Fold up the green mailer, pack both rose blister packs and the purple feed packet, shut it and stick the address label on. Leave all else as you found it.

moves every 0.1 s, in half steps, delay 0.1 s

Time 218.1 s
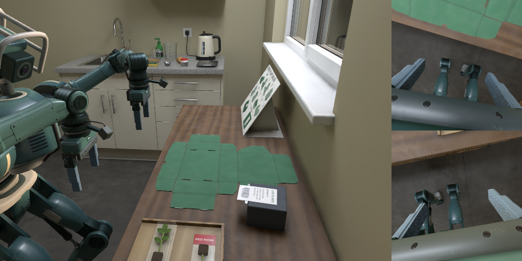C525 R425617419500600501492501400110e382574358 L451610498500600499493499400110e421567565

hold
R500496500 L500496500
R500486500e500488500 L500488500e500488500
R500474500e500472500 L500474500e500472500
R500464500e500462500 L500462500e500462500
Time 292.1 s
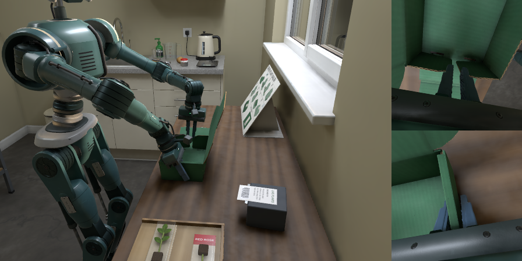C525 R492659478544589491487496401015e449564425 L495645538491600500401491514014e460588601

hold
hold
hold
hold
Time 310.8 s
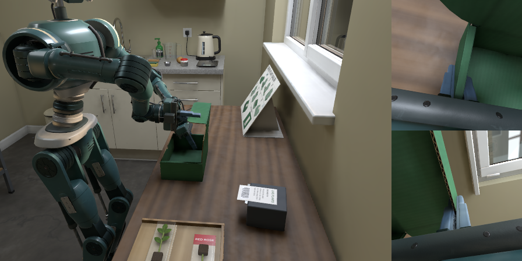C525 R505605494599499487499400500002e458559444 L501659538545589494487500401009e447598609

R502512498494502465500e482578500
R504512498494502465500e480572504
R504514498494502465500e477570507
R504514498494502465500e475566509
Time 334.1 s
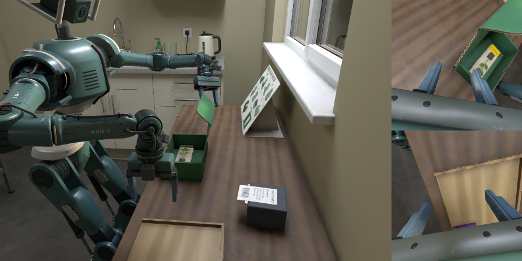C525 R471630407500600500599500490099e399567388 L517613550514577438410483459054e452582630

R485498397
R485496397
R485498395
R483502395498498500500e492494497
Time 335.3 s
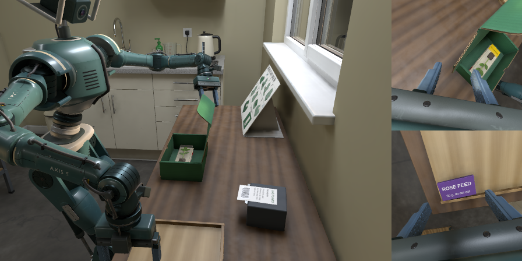C525 R464640364500600500600500491099e394568387 L517613550514577438410483459054e452582630

R502574500
R500574502
R500554500
R500538500
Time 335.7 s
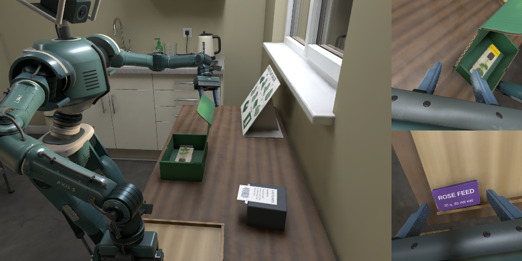C525 R464654364500600500600500491104e398572388 L517613550514577438410483459054e452582630

R500530500
R500518500
hold
hold
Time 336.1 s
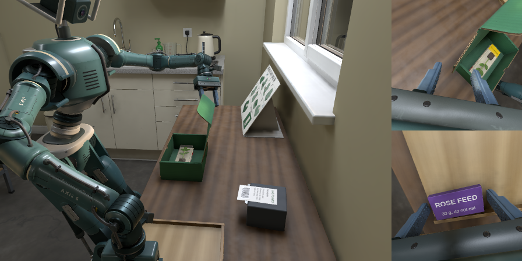C525 R464659364500600500600500491104e399573388 L517613550514577438410483459054e452582630

R500498500500500500494
hold
R500500500500500500494
R500500500500500500494
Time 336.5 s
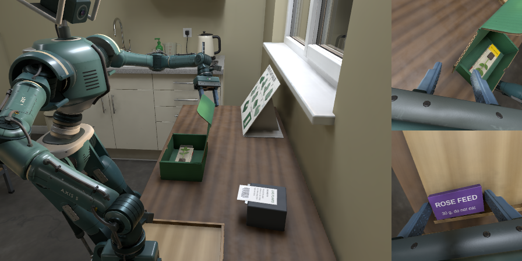C525 R464658364500600500600500491095e399573388 L517613550514577438410483459054e452582630

R500500500500500500494
R500500500500500500494
hold
R500500500500500500494
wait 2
R500462500
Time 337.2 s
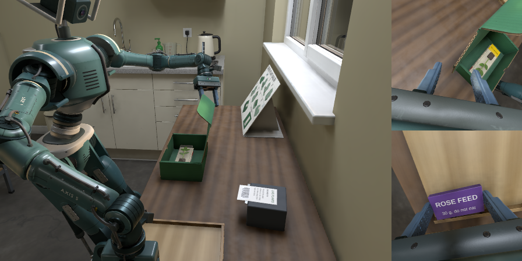C525 R464658364500600500600500491089e399573388 L517613550514577438410483459054e452582630

R500426502500502500500
R501412510502504500500
R502416520502508500500
R507430541500520500500
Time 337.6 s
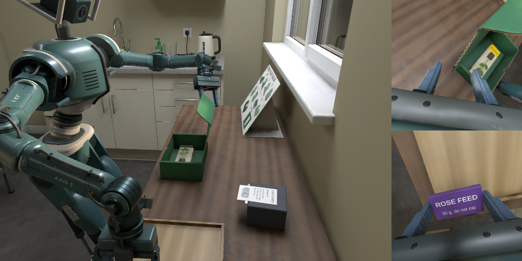C525 R465646364500600500599500490089e395569387 L517613550514577438410483459054e452582630

R510448565500530500500
R512470579500534500500
R512488583502536502500
R512496585502536500500e510492499
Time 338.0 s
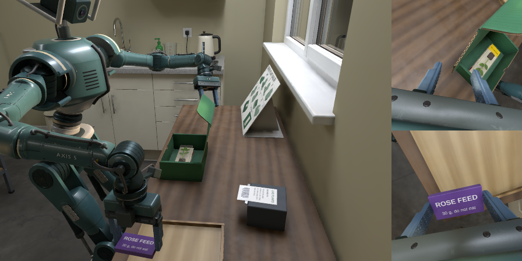C525 R466634377501600499596499471089e392567387 L517613550514577438410483459054e452582630

R512498585502538500500
R512498585502538500500
R512500583502536500500
R512500583500538500500
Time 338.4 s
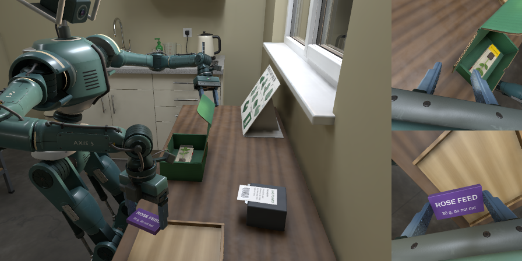C525 R469633395500600500584500445089e395566387 L517613550514577438410483459054e452582630

R512500585500538500500
R512500585502538500500
R512500585502538500500
R512498583502536500500
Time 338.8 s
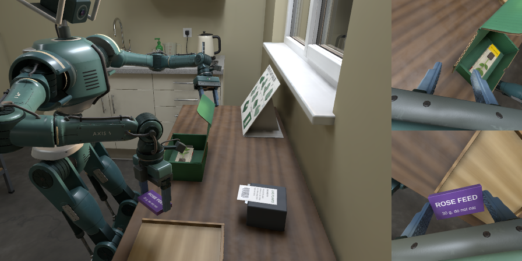C525 R472633413500600500565499424089e401567388 L517613550514577438410483459054e452582630

R514498585502538500500
R514500583500538500500e548502516
R512500583500536502500e555500521
R512498585502536500500
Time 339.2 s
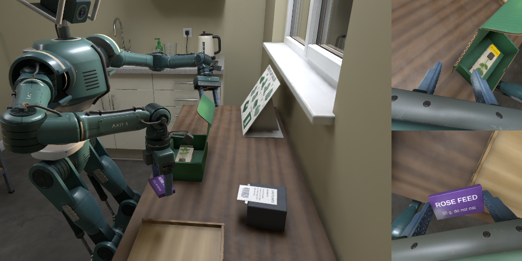C525 R475633432500600500542499409089e411569391 L517613550514577438410483459054e452582630

R512498585502538500500
R512498585502538500500
R513500589502538500500
R514500595500536500500
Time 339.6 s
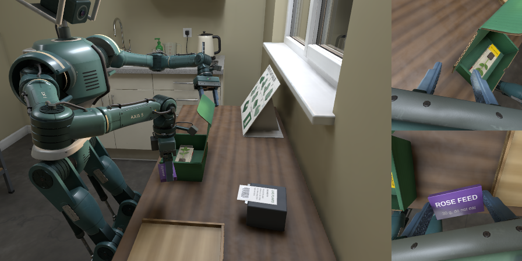C525 R478632450500600500515500401089e423570397 L517613550514577438410483459054e452582630

R514500601500532500500
R517498603500524500500e568502562
R517498605502518500500
R515498605502510500500
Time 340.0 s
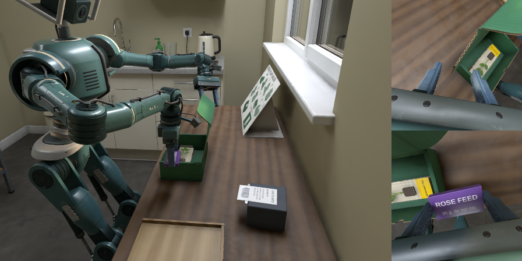C525 R481633472500600500492500400089e438573409 L517613550514577438410483459054e452582630

R513502605502506500500
R515500605
R515502603
R513520591e536510584
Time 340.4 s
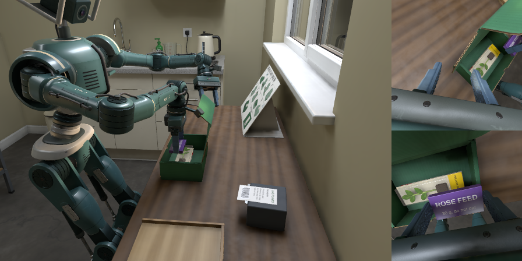C525 R484632494500600500486500401089e451575426 L517613550514577438410483459054e452582630

R509544575e522520568
R505566544e510530545
R502576514
R502562498
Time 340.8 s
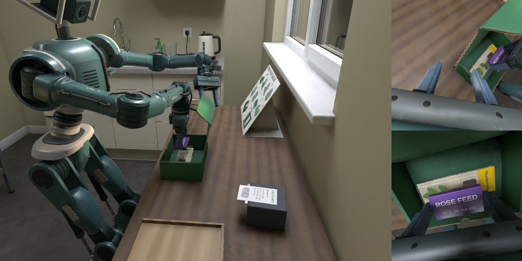C525 R486643511500600500486500401089e456581442 L517613550514577438410483459054e452582630

R500540498500500500510
R498520500498500500509
R500506500
hold
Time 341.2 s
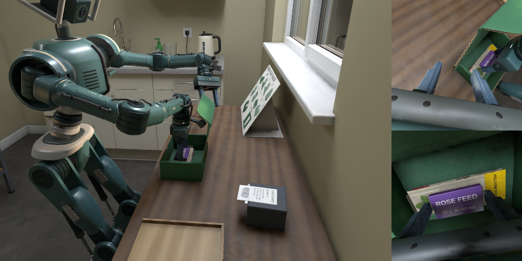C525 R486651511500600500486500401098e455584443 L517613550514577438410483459054e452582630

hold
hold
R500456500
R500414498502498498460
R500408486501488494460 L500500500
